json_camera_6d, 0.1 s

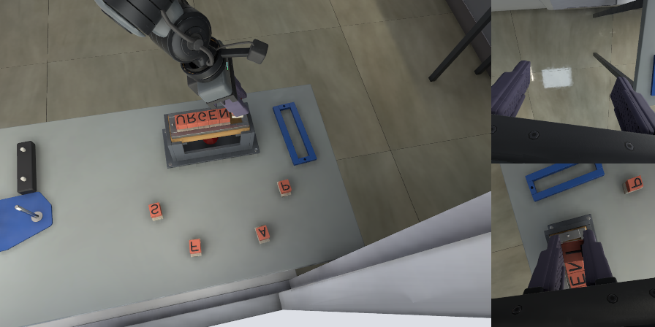R -13 -117 647, 38 32 87, 12 91 -39, 25. L 486 -129 523, -12 53 84, -99 -8 -8, 94. Base. Camera 1536, 5 -39 -92
{"right": {"position": [-0.013, -0.117, 0.647], "rotation": [0.918, -0.252, -0.305, 0.122, 0.913, -0.388], "gripper": 0.025}, "left": {"position": [0.486, -0.129, 0.523], "rotation": [-0.026, 0.846, -0.533, -0.993, -0.084, -0.084], "gripper": 0.094}, "base": [0.000, 0.000, 0.000]}

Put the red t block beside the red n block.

{"right": {"position": [-0.017, -0.122, 0.654], "rotation": [0.909, -0.308, -0.282, 0.193, 0.908, -0.373], "gripper": 0.000}, "left": {"position": [0.486, -0.129, 0.523], "rotation": [-0.026, 0.846, -0.533, -0.993, -0.083, -0.083], "gripper": 0.094}, "base": [0.000, 0.000, 0.000]}
